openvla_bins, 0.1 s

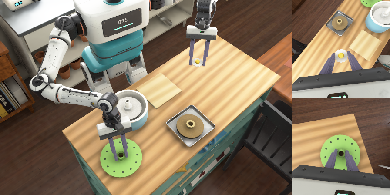R -105 239 1126, 13 86 49, -95 26 -19, 33. L 239 -163 1271, -4 88 47, -99 -8 6, 50. Base. Camera 1078, 0 -60 -80

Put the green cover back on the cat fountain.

128 125 124 128 128 128 0 128 128 128 128 128 128 80 128 128 128
